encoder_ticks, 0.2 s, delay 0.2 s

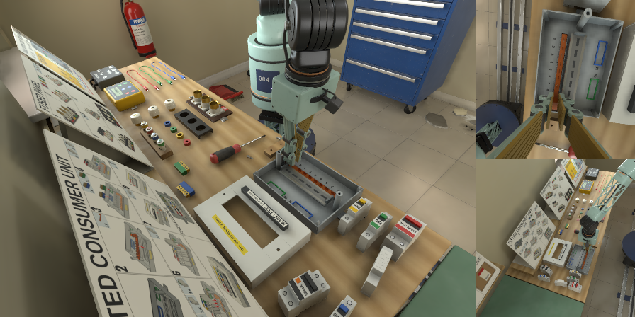R joints -25 44 95 -5 47 145, 760 324 50, -5 -9 -99, 89 -45 -1, 10. Torso joints 41. Base. Camera 1275 465 534, -63 -39 -67, -44 89 -10
1759,2545,3124,1994,2582,3702,10,41,0,0,2048

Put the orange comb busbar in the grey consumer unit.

1759,2545,3123,1993,2583,3704,25,41,0,0,2048
